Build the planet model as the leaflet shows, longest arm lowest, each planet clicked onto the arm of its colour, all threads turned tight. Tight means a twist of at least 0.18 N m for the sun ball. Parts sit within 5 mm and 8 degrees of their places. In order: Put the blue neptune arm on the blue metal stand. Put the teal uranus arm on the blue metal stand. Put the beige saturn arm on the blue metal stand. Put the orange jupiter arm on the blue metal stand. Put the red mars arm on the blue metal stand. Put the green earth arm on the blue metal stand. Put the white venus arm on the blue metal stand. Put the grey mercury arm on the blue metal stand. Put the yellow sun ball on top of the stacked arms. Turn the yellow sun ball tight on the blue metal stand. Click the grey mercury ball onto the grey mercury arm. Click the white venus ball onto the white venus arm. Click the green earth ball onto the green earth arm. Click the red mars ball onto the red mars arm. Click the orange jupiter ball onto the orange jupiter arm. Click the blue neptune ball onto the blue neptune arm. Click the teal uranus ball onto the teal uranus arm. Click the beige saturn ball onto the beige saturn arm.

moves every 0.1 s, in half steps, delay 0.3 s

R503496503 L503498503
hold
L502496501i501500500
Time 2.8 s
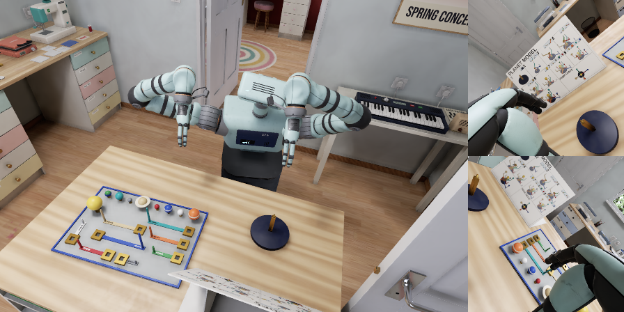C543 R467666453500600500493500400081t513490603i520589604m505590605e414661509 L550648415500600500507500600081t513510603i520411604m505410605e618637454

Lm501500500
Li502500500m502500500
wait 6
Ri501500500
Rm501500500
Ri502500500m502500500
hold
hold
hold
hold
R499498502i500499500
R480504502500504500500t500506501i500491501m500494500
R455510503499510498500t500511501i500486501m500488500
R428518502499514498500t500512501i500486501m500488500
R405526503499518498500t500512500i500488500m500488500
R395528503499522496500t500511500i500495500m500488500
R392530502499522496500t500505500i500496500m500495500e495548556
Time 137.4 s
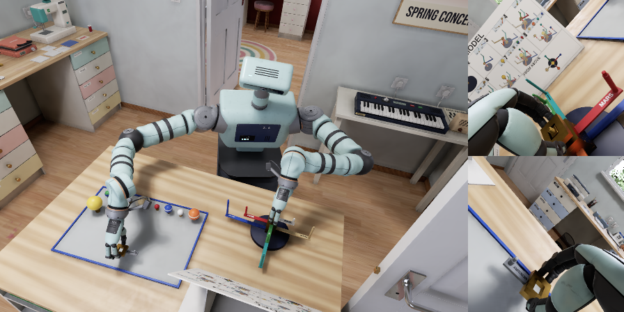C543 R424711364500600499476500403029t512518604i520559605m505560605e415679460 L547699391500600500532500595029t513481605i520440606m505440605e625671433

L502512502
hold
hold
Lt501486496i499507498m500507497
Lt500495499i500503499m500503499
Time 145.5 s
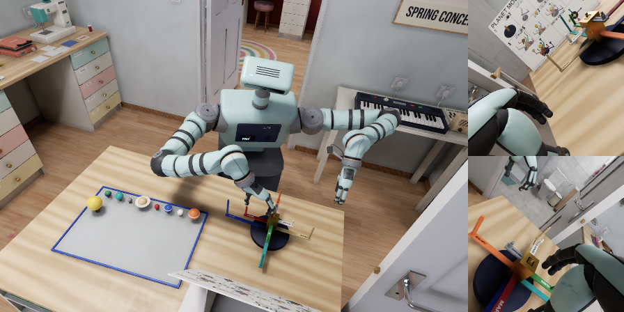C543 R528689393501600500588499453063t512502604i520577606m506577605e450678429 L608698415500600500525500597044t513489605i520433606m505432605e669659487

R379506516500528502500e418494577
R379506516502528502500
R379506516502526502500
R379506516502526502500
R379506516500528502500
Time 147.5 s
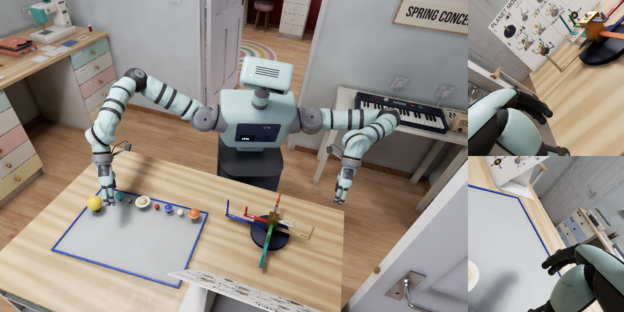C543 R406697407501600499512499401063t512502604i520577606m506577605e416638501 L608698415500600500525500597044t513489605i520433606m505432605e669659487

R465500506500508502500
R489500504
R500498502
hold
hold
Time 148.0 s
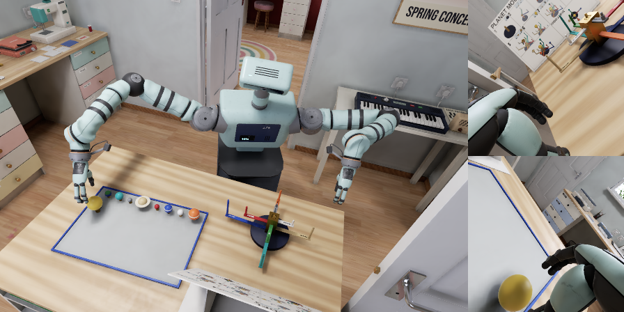C543 R387698410501600500498500400063t512502604i520577606m506577605e413642500 L607697415500600500525500597044t513489605i520433606m505432605e669659487

hold
hold
R504496501
hold
R503496504
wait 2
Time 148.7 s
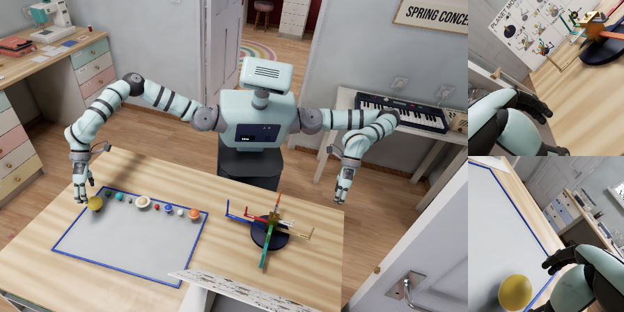C543 R387698410500600500499500400063t512502604i520577606m506577605e413642500 L607697415500600500525500597044t513489605i520433606m505432605e669660487

R506512501500502500500
R512526498
R512530498
R506528499500500500500
R504526501
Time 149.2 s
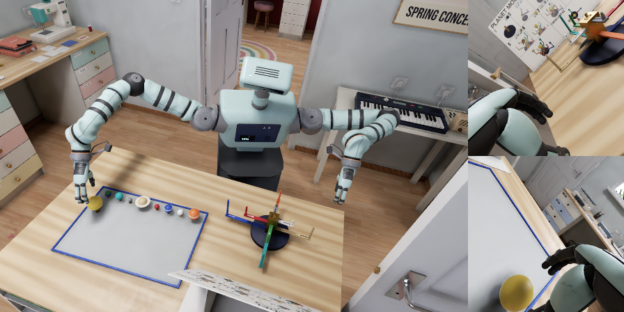C543 R388700410500600500498500400063t512502604i520577606m506577605e413642500 L607697415500600500525500597044t513489605i520433606m505432605e669660487

R503522504
R501520504
R500518502
R500510502
hold
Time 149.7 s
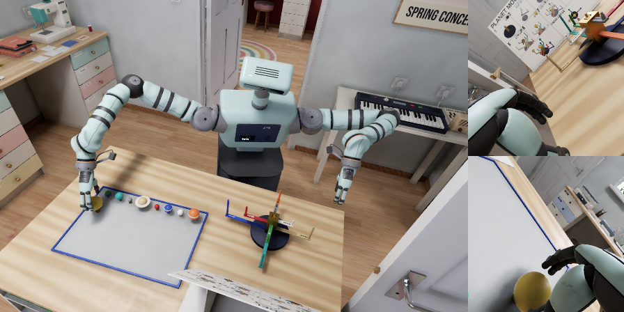C543 R390708409500600500498500400063t512502604i520577606m506577605e413644499 L607697415500600500525500597044t513489605i520433606m505432605e669659487

hold
hold
Rt500506500i500496500m500495500
hold
Rm500495500
Rt500505500i500496500m500495500
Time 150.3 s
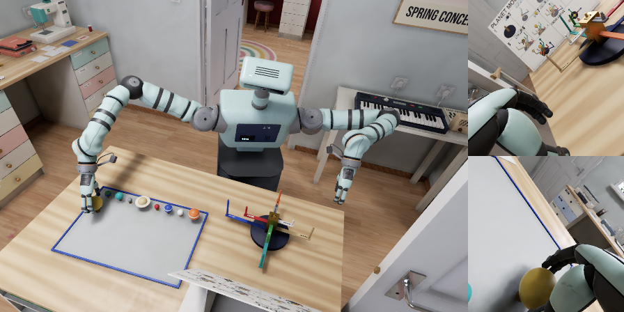C543 R389711409500600500498500400063t512502604i520577606m506577605e412644498 L607697415500600500525500597044t513489605i520433606m505432605e669659487

Rt500505500i500496500m500495500
Ri500496500m500495500
Rt500504500i500496500m500495500
Rt500499500i500495500m500501500
Rm500501500
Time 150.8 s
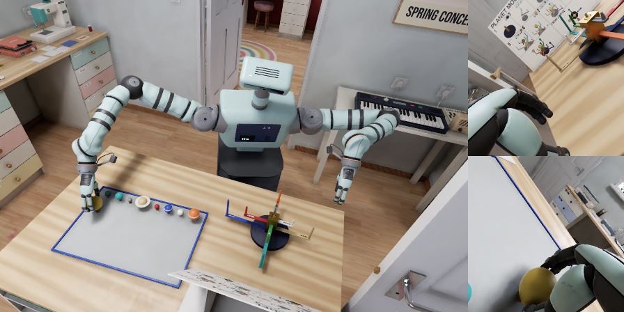C543 R389711409500600500498500400048t512510604i520571606m506569605e412644498 L607697415500600500525500597044t513489605i520433606m505432605e669659487

Rt500501500i500500499m500499500
Rt501510499i499498499m500495499
Rt501518498i499494499m499492499
Rt502521496i499491499m499491498
Rt501519497m500490498
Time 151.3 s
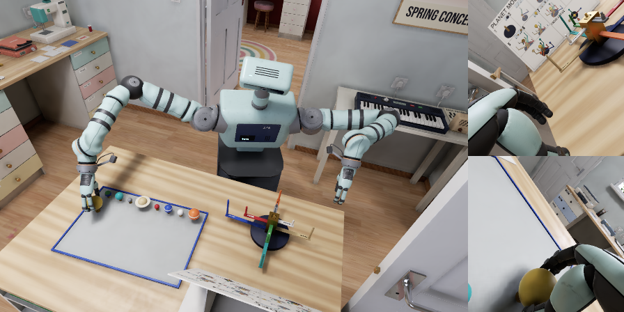C543 R389711409500600500498500400047t512509604i520568605m506568605e412644498 L607698415500600500525500597044t513489605i520433606m505432605e669659487

Rt501519497i499489499m500489498
hold
hold
R502470502 L488502498494508501500t500494500i500505500m500505500
R509446503500498500500 L470508493489518504500
R540440499500488500500 L451516486483528507500i500505500m500505500
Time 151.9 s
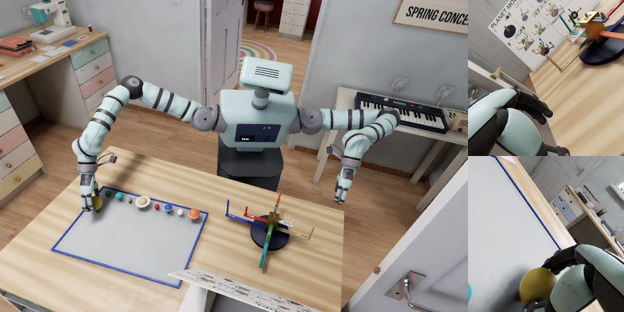C543 R389711409500600500498500400042t513512604i520567605m505567605e412644498 L607697415500600500525500597044t513489605i520433606m505432605e669659487

R578444493500476500500 L434524481475538510500t500495500i500506500m500505500
R602458489500468500500 L419532475470548517500t500496500i500506500m500505500
R614470489500464500500 L410534471469556521500t500496500i500506500m500505500
R620476488500460498500 L406534469470556525500t500496500i500506500m500505500
R622478488500460498500 L408534469472554529500t499495500i500506500m500505500
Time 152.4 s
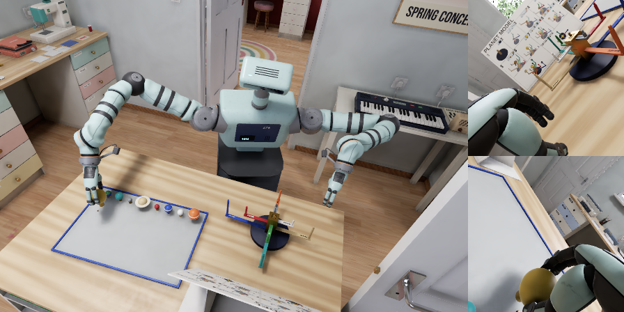C543 R398700408500600500507500400042t513512605i520567605m505567605e414641500 L597701411494599488544513589032t513483605i520438606m505438605e669666482

R622478489500460498500 L418532471478550526500t499495500i500506500m500505500
R624478489500460498500 L433526475482542523500t500495500i500506500m500505500
R624480489500460498500 L453516484487528518500t500495500i500506500m500505500
R624480489502460498500 L470508491492516513500t500495500i500507500m500505500
R624478489500460498500 L485502496497508507500t500495500i500507500m500505500
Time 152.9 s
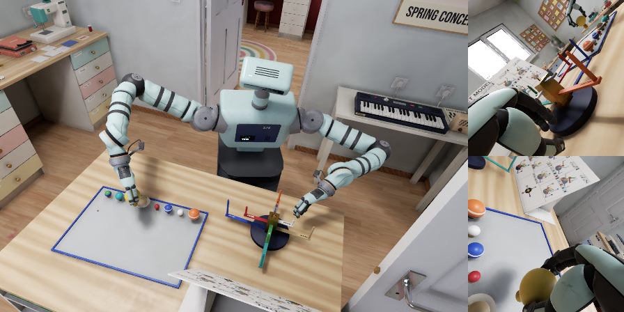C543 R430694404499600500541500409042t513512605i520567605m505567605e413643498 L571711402463590475574544551018t513477605i520448606m505446605e663689468

R622478488500460498500 L496500501t500495500i500506499m500505500
R622478488500460498500e519570385 Lt500494500m500505500
R622478488500460498500t500520496i499491499 Lt500494500m500505500
R622478489500460498500 Lm500502500
R622480489500462498500 Lt500494498i499503499m500503498
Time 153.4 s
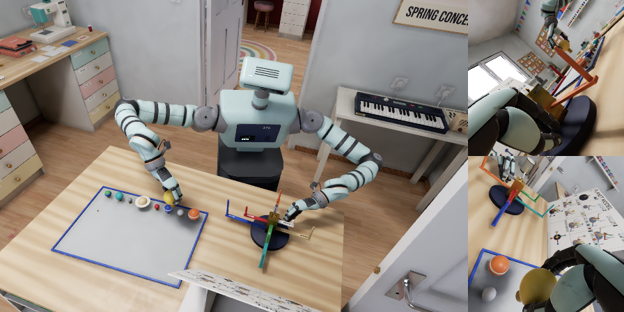C543 R463689401499600501572501431042t513512605i520567605m505567605e410660477 L563714399451584477576555536003t513470605i520457606m505453606e658699463

R622480489500462498500 Lt501488495i498506498m500506497
R622480489498462498500 Lt502482492i497509496m499509495
R620480490498460498500 Lt501489496i498505498m500505498
R620480490500460498500 Lt500498500i499501500m500501500
R620480490500462498500 Lt501499500
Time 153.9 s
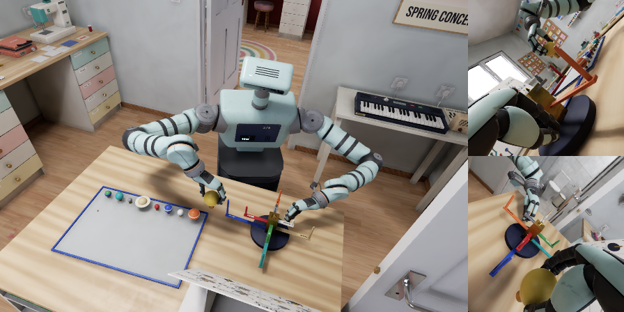C543 R497684397500600501593501462042t511512604i520567605m505567605e425669447 L563714399451584477576555536000t513464604i520459605m505458605e658699464

R618480488498464498500
R612486489498464498500 Lt500498499m500501500
R600494491500468498500
R566510495500478498500 Lt500497499i500502499m500501499
R532522497498490498500
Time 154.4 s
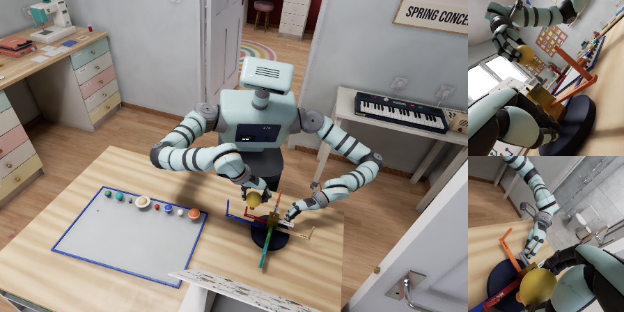C543 R531679393499600501600501499042t511512604i520567605m505567605e454668427 L563714399451584477575555536000t513464605i520458606m505458605e658699464

R508516499
R496504501 Lt501496498i499502499m500502499
R494498501500500498500t503520496
Lt501496499
R498494502
